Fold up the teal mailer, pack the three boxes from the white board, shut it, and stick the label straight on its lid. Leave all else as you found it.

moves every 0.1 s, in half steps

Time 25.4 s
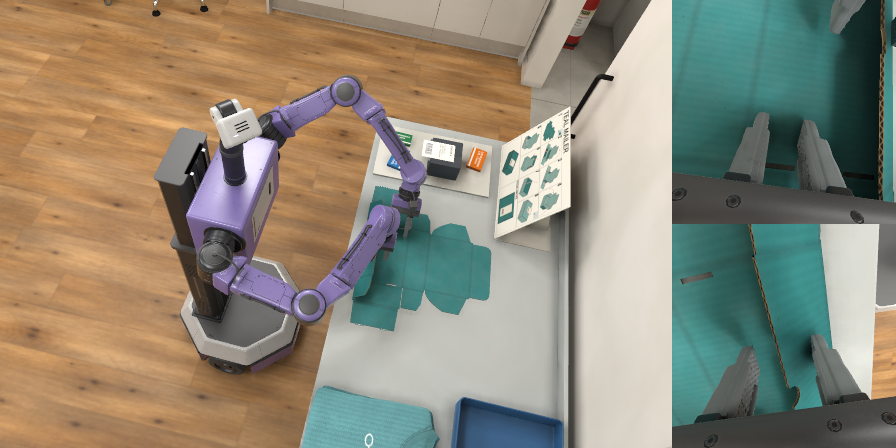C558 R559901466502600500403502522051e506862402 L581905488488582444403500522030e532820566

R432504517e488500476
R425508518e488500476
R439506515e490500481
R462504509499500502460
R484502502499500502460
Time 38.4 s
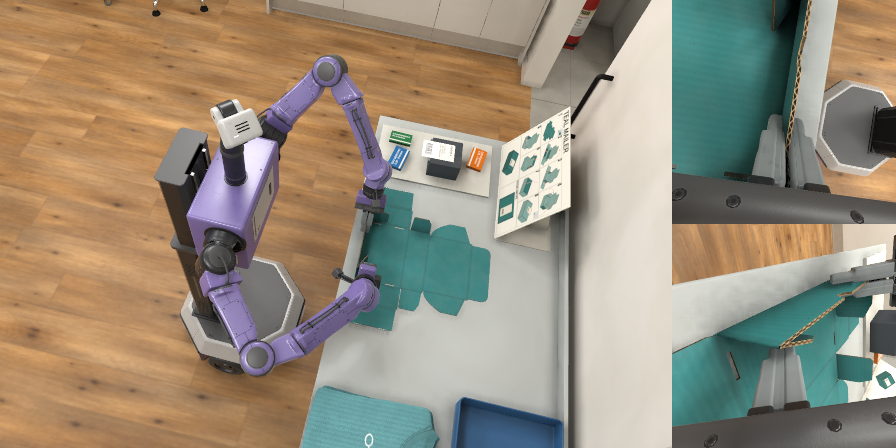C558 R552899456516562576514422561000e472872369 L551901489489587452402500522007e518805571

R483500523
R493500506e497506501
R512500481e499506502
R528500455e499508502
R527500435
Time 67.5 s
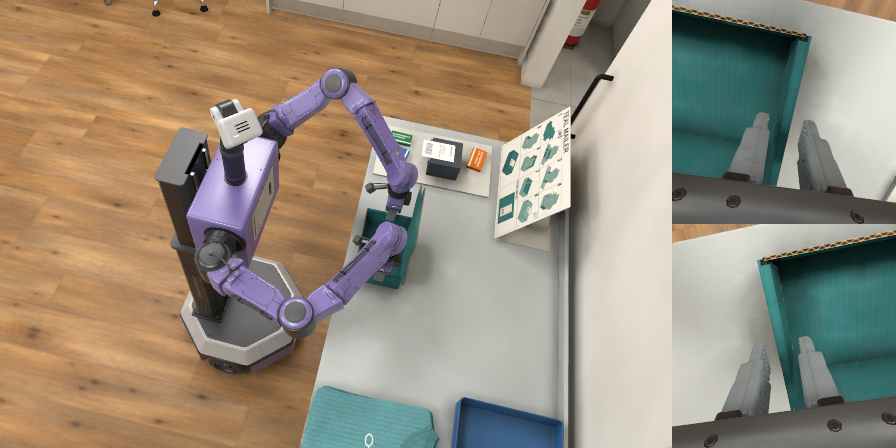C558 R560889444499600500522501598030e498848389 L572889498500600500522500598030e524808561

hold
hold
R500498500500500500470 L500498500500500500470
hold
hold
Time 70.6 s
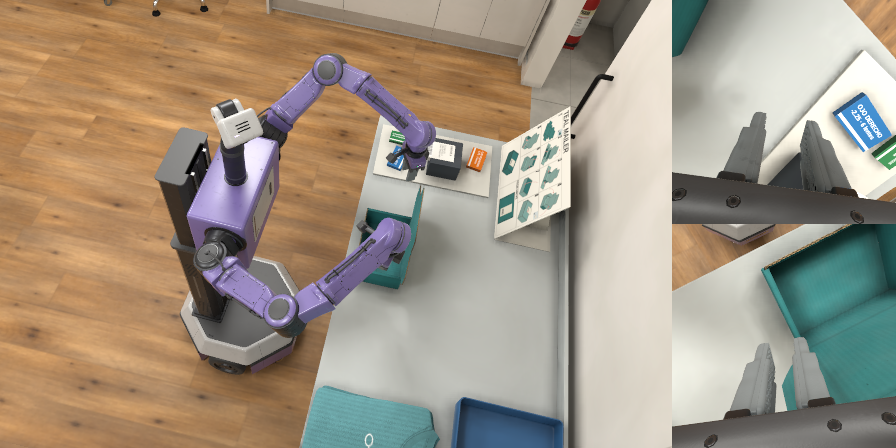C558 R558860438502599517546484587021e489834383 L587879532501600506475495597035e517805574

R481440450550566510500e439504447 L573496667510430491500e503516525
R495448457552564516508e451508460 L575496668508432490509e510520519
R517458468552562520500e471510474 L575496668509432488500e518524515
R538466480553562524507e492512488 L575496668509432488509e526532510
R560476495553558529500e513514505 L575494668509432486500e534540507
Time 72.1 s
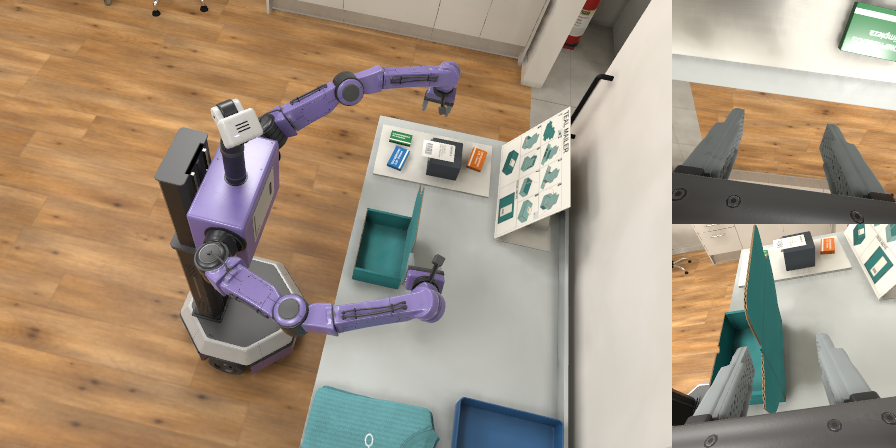C558 R584845432515551585598500482060e495841388 L618879605505598520404500527073e533828577

hold
hold
B501500500
B509500494
B525500483
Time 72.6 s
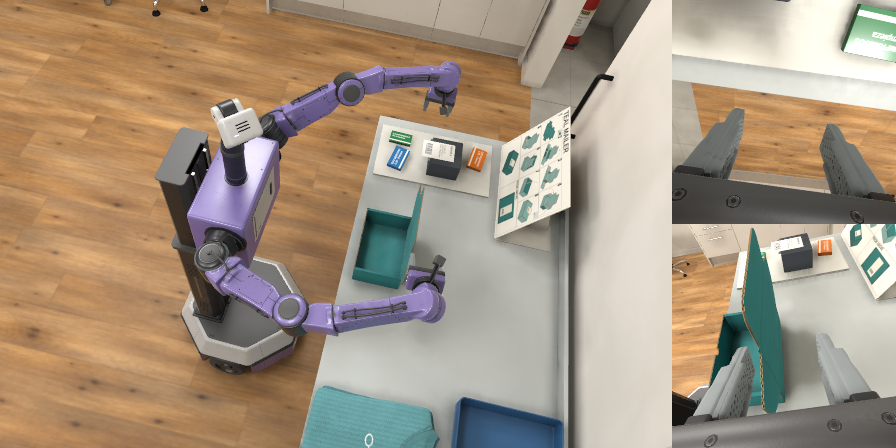C558 R585844431517551584598500481060e496841387 L620879603506598520404500527073e534828576

B541499471
R512510490 L512506490 B551498464
R511510489 B552498463
B546499469
B533499478
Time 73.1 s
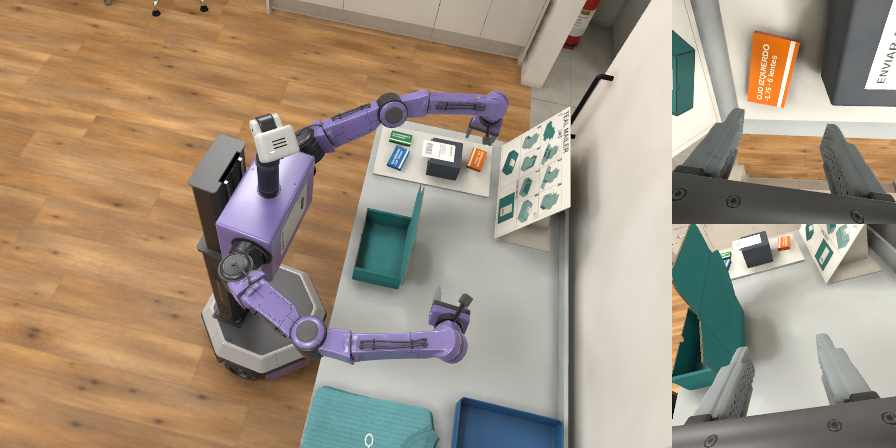C558 R602846405526551582595501469060e506841374 L656880572507598520408499538073e565829557

B516500489
L490496509
R493494508 L493496508
R496496505500500500500
hold
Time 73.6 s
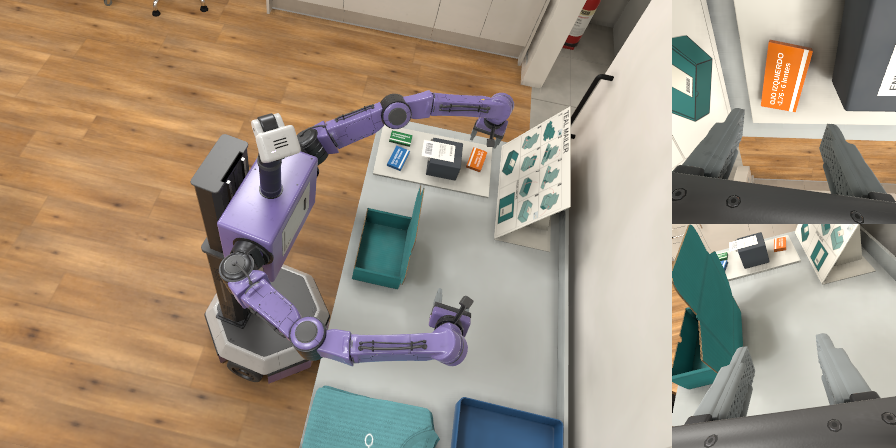C558 R601844404527551582595500468060e507841372 L658879571508598519408500539073e570828554

hold
hold
hold
hold
hold
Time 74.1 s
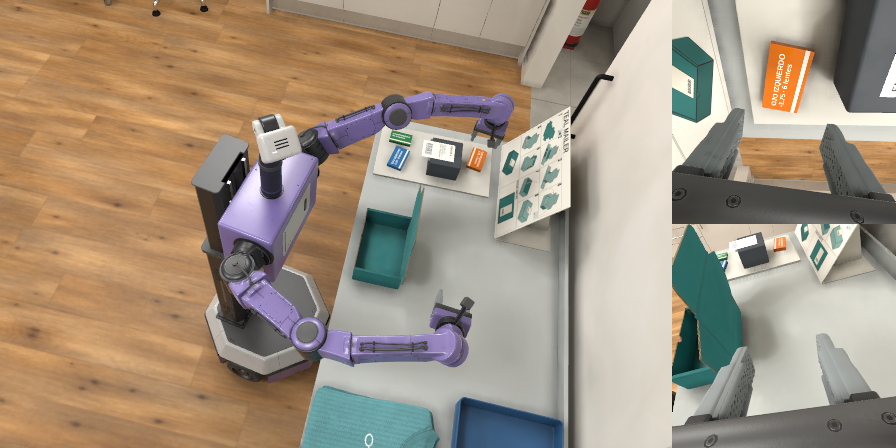C558 R601845404527551582595500468060e507841372 L658879570508598519408500539073e570829554

hold
hold
hold
L498518499
L500540500
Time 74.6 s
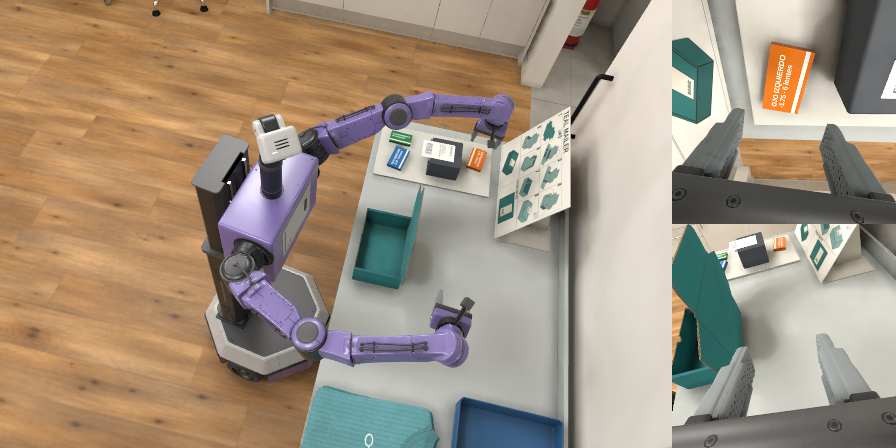C558 R602845404527551582595500468060e507841372 L658880570508598519408500539073e570828554

L501566498
L501586498
L501596498
L499598497500500500497
L498584499
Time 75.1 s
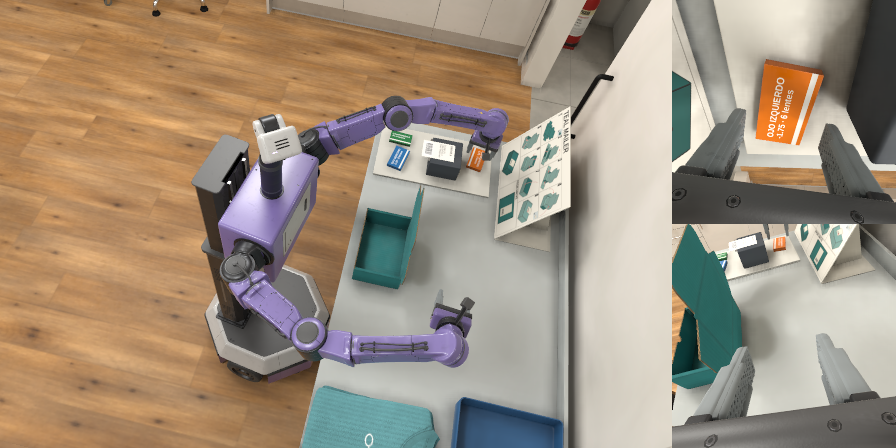C558 R602845404527551582595500468060e507841372 L658895570508598519408499539070e571831555

L498566499499500497497
L500540500
L500518500500502500497
L500506500500502500500
L500500500500500500497
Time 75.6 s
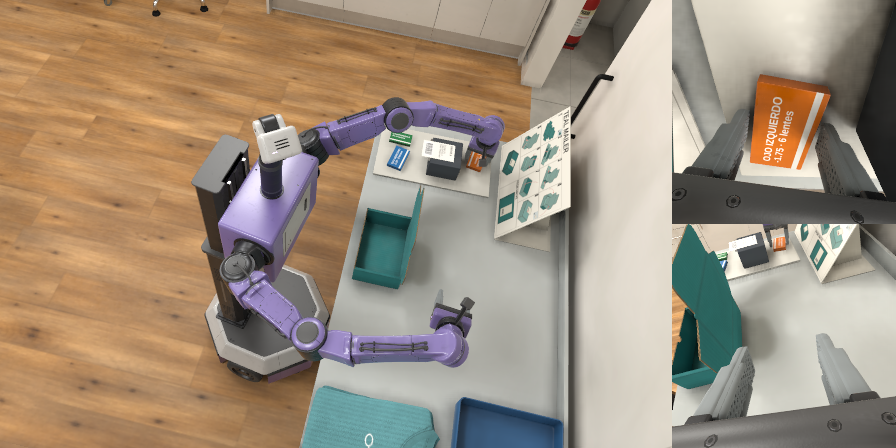C558 R602845404527551582595500468060e507841372 L658904570508598519408500540064e572833555

hold
L500498500500500500497
hold
L500500500500500500497
hold
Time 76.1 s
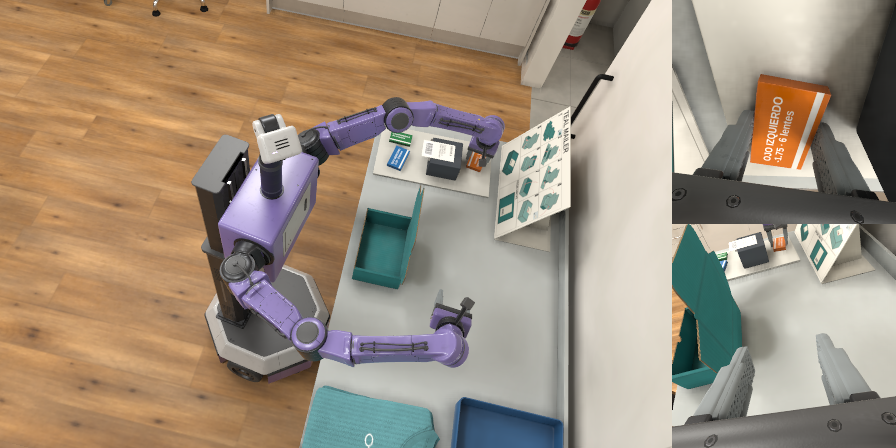C558 R602845404527551582595500468060e507841372 L658904570508598519408500540055e572833555

L500500500500500500497
hold
L500498500500500500497
L500486500500500500497
L500468500500500500497
L498438499
L498420499500500500497
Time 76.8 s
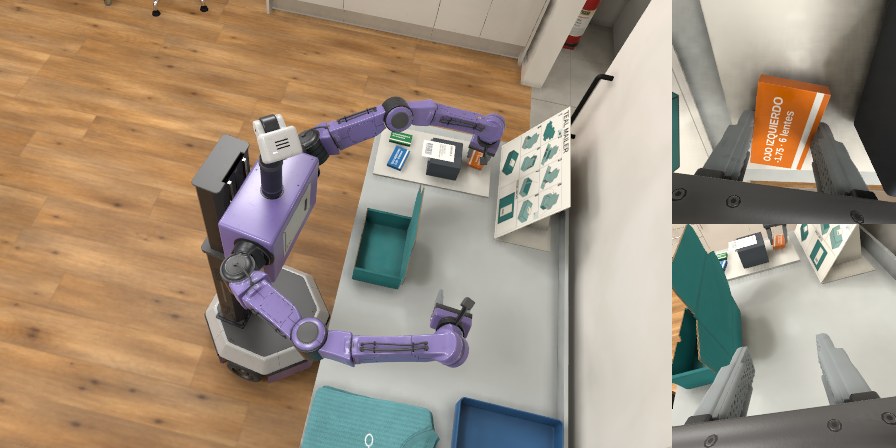C558 R602845404527551582595500468060e507841372 L658900570508598519408500540054e571832555

L498430499
hold
hold
hold
hold
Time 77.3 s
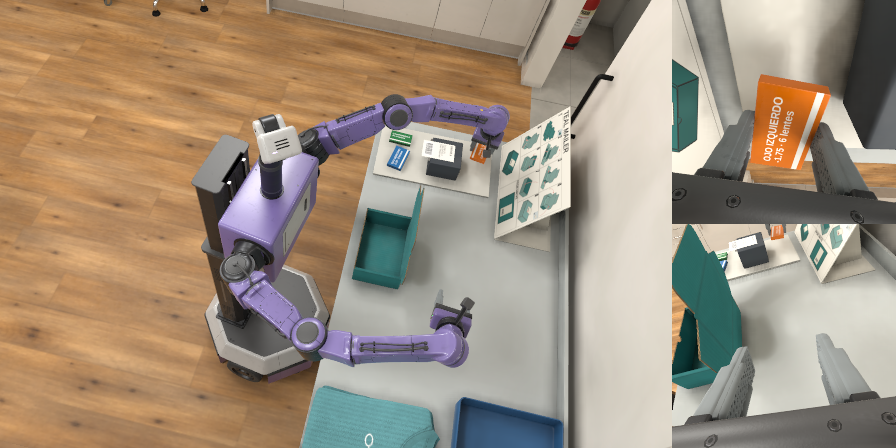C558 R602845404527551582595500468060e507841372 L658892570508598519408500540054e570829555

hold
Le498504510
Le499510519
Le498516527
Le497518529
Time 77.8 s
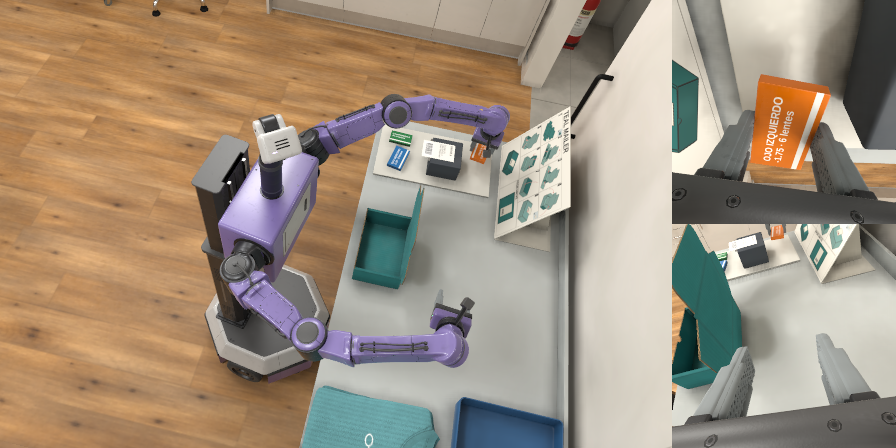C558 R602845404527551582595500468060e507841372 L658892570508598519408500540054e570831557

Le498520527
Le498522527
Le499524525
L498484499
L494452498
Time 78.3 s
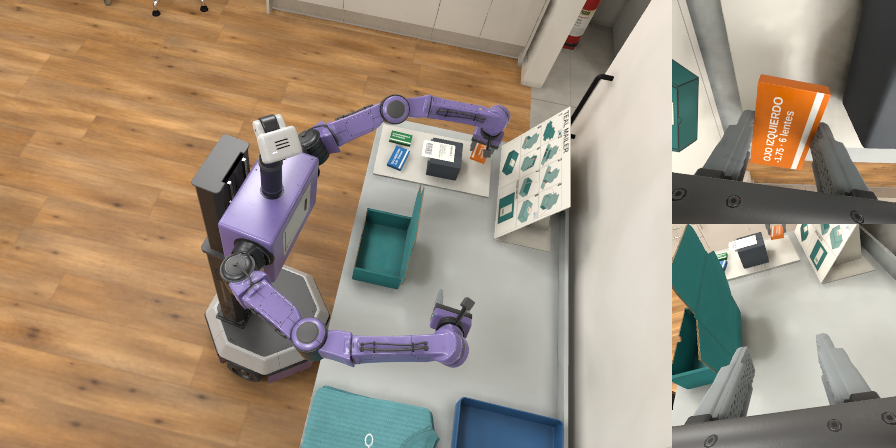C558 R602845404527551582595500468060e507841372 L658891570508598519408500540054e570835562

L479428488500506500500e478470524
L446422469497516501500e454452559
L413434452497526503500
L381448435497536503500
L358462422496544505500e412482612
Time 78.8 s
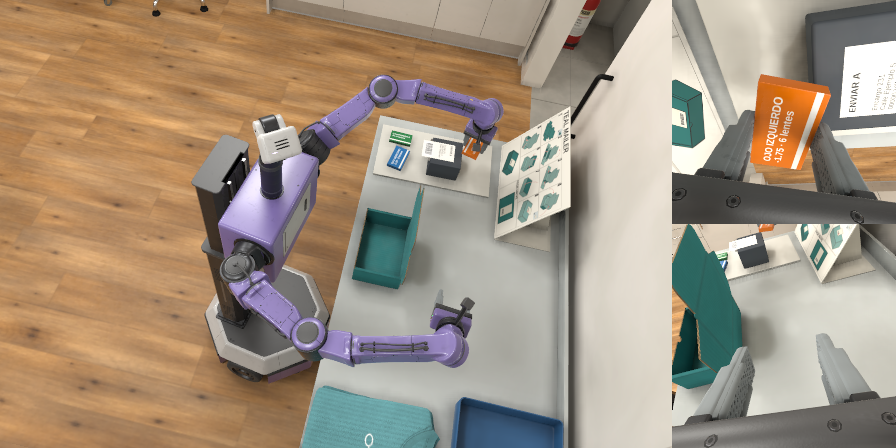C558 R602845404527551582595500468060e507841372 L645878562510598517415500552054e561827573

L342472410496550505500e416508609
L333476404496552505500e427530596
L330476401497552503500e443552581
L330478401499552504500e462570565
L329478403499552504500e475570548
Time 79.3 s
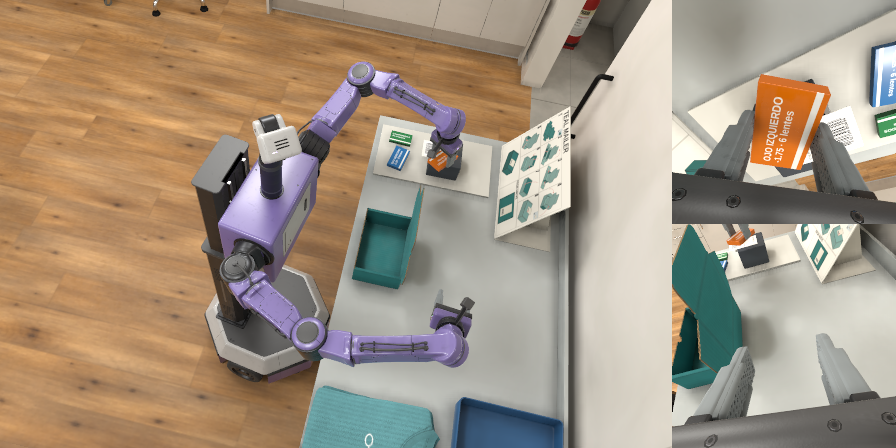C558 R602845404527551582595500469060e507841372 L613872542514598511438500578054e546832592

L331476405499552504500e483554532
L333478404499554504500e489528517
L336480397499554502500e497498503
L351490381499556502500e510464480
L369500362499556502500e526432454
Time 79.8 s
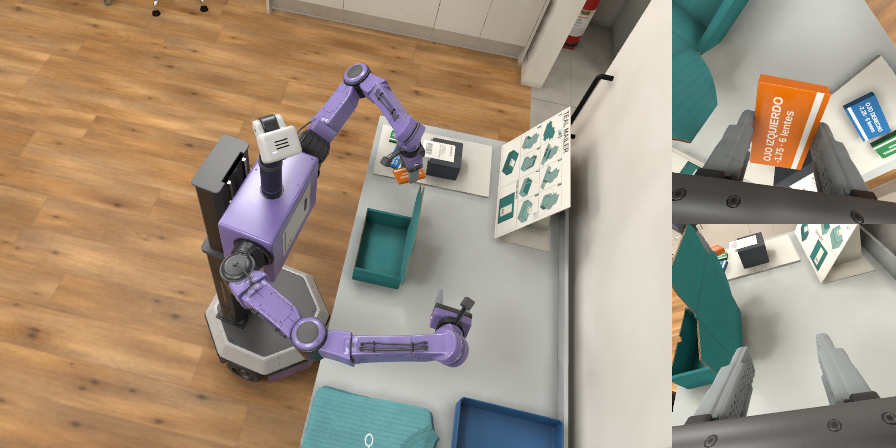C558 R602845404527551582595500468060e507841372 L583868521518598505470501595054e544837595

L395514342499556502500e542410424
L419524326500556500500e554398392
L437534317500554500500e561404367
L449542314499554497500e565422347
L457568327499548497500e567454348
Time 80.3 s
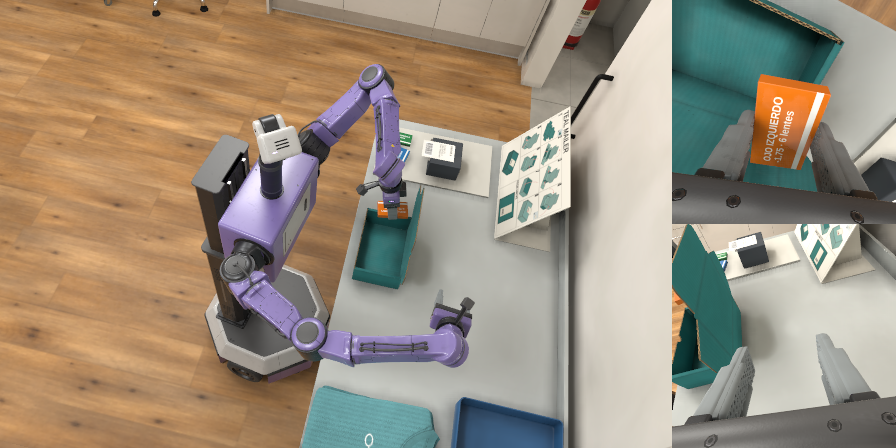C558 R602845404527551582595500468060e507841372 L570872491520598500502499600054e555819575

L463602349499542497500e566488354
L472640393498530499500e563524385
L483666438e559552418
L488652474497510501500e548558452
L492612493
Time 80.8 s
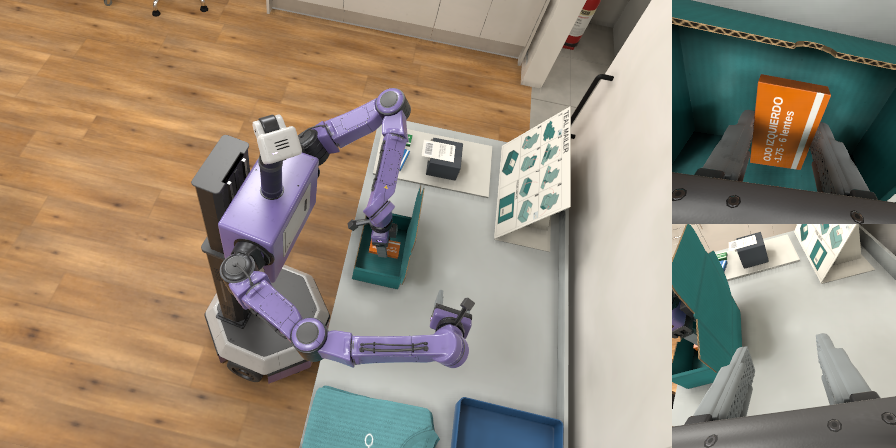C558 R602845404527551582595500468060e507841372 L566899471521598497522499598054e567821553

L494566498
L496536499
L498518499
hold
hold
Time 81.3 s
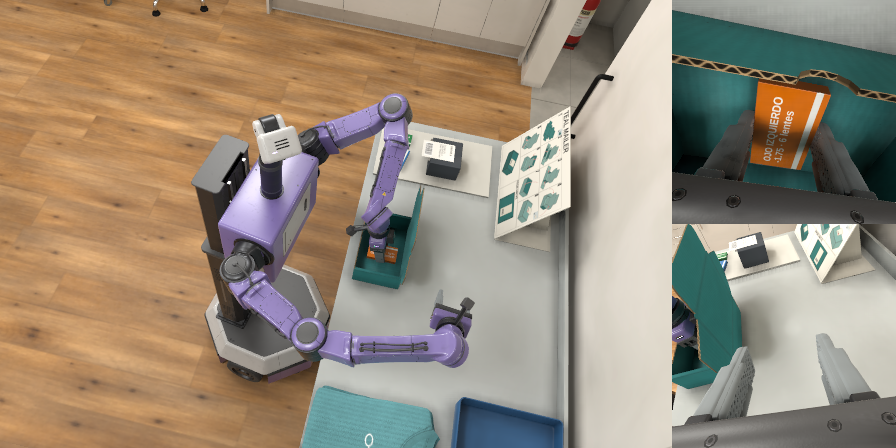C558 R602845404527551582595500468060e507841372 L566906470521598496522500597054e569825551

hold
hold
L500502500500500500516
hold
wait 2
L500498500
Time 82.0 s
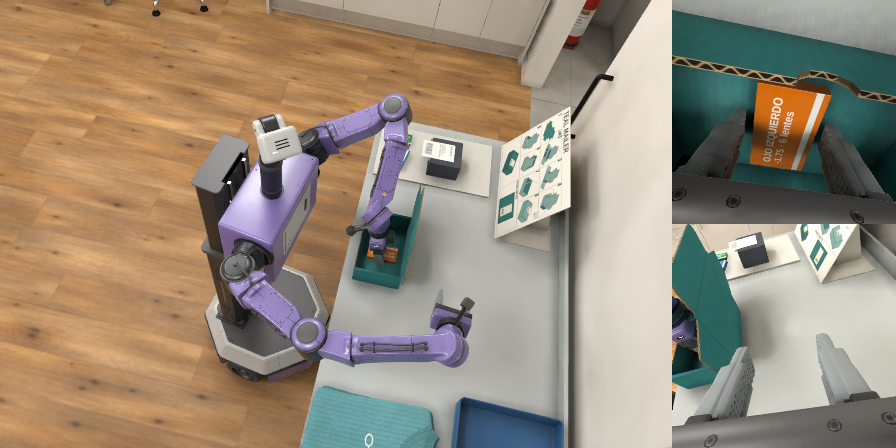C558 R602845404527551582595500468060e507841372 L566906470521598495522500597070e569825551

L500474500
L499440502
L506404524497490501500e469466548
L512380554496478505500e457468584
L522392598495460509500e448492626
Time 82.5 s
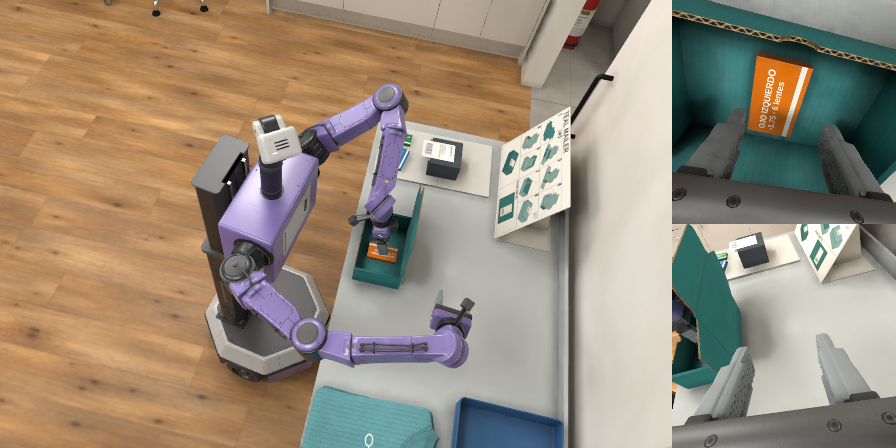C558 R602845404527551582595500468060e507841372 L567891475520598495516501599070e565821557

L532422641493446512500e436522656
L538456669492434514500e426558671
L540480682492428514500e418594670
L538492686492426514500e410624656
L536498685494426515500e411652631
